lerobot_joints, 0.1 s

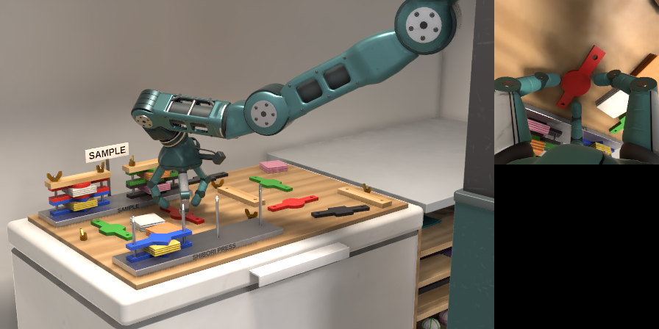R joints -26 53 41 -38 -110 -71, 578 173 33, 0 0 -100, 3 100 0, 57, tips 0 -37 144, 32 19 143, -32 18 143. Torso joints 675. Base. Camera -768 1239 618, 70 -66 -27, -69 -73 -1
{"j1.pos": -25.9, "j2.pos": 52.9, "j3.pos": 41.0, "j4.pos": -37.5, "j5.pos": -110.4, "j6.pos": -70.8, "grip.pos": 39, "thumb_x.pos": 0.0, "thumb_y.pos": -36.9, "thumb_z.pos": 143.5, "index_x.pos": 32.4, "index_y.pos": 18.7, "index_z.pos": 142.8, "middle_x.pos": -31.7, "middle_y.pos": 18.3, "middle_z.pos": 143.3, "t1.pos": 674.6, "forward.pos": 0.0, "left.pos": 0.0, "turn_left.pos": 0.0}

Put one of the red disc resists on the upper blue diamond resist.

{"j1.pos": -25.9, "j2.pos": 53.3, "j3.pos": 38.7, "j4.pos": -37.0, "j5.pos": -109.3, "j6.pos": -69.2, "grip.pos": 39, "thumb_x.pos": 0.0, "thumb_y.pos": -37.1, "thumb_z.pos": 143.5, "index_x.pos": 32.8, "index_y.pos": 18.8, "index_z.pos": 142.9, "middle_x.pos": -32.0, "middle_y.pos": 18.9, "middle_z.pos": 142.7, "t1.pos": 674.6, "forward.pos": 0.0, "left.pos": 0.0, "turn_left.pos": 0.0}
